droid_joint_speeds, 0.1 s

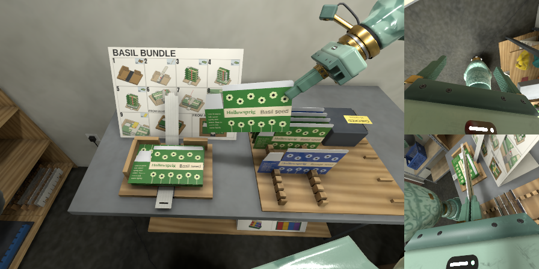R joints 109 83 -97 109 -75 85 -58, 416 -305 273, 10 68 -73, 84 -45 -31, 2. L joints 66 8 78 95 60 141 70, 310 585 102, -6 -5 -100, 67 -74 0, 110. Torso joints 354. Base. Head -15 50. Camera 135 -20 536, 62 -17 -77, -26 -97 0

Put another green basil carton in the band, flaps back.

[-0.03, -0.81, 0.04, -0.17, -0.03, 0.19, 1.53, 1.00, 0.00, 0.00, 0.00, -0.01, 0.00, 0.00, 0.01, 0.00, 0.000, 0.000, 0.000, 0.00, 0.00, 0.00]
